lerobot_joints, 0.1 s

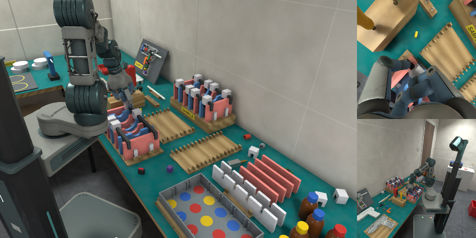R joints 87 -113 -1 137 14 36 137, 356 -103 122, 19 -12 -97, -51 -86 1, 43, tips 0 -34 155, -14 0 132, 0 29 158, 23 0 97. Torso joints 531. Base. Camera -512 -785 699, 77 37 -53, 44 -90 1
{"j1.pos": 87.1, "j2.pos": -112.6, "j3.pos": -1.1, "j4.pos": 136.8, "j5.pos": 13.8, "j6.pos": 36.5, "j7.pos": 137.0, "grip.pos": 27, "thumb_x.pos": 0.0, "thumb_y.pos": -33.8, "thumb_z.pos": 155.2, "index_x.pos": -13.6, "index_y.pos": 0.0, "index_z.pos": 132.0, "middle_x.pos": 0.0, "middle_y.pos": 28.7, "middle_z.pos": 157.6, "ring_x.pos": 22.8, "ring_y.pos": 0.0, "ring_z.pos": 97.4, "t1.pos": 531.0, "forward.pos": 0.0, "left.pos": 0.0, "turn_left.pos": 0.0}

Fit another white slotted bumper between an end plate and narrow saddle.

{"j1.pos": 87.0, "j2.pos": -112.7, "j3.pos": -1.9, "j4.pos": 136.5, "j5.pos": 14.0, "j6.pos": 37.6, "j7.pos": 136.7, "grip.pos": 30, "thumb_x.pos": 0.0, "thumb_y.pos": -32.7, "thumb_z.pos": 157.2, "index_x.pos": -16.0, "index_y.pos": 0.0, "index_z.pos": 129.7, "middle_x.pos": 0.0, "middle_y.pos": 34.7, "middle_z.pos": 158.6, "ring_x.pos": 23.5, "ring_y.pos": 0.0, "ring_z.pos": 98.2, "t1.pos": 531.0, "forward.pos": 0.1, "left.pos": 0.0, "turn_left.pos": 0.0}
